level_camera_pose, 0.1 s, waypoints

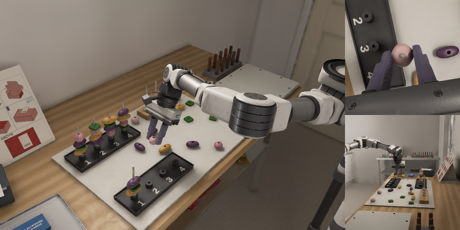R -28 699 835, -28 91 -32, -76 0 65, 30. Base. Camera 1643, 3 58 81, 100 -5 0
R493675459472591468424500565030 B500500500

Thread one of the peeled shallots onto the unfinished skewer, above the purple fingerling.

R486666436472590467424500565029
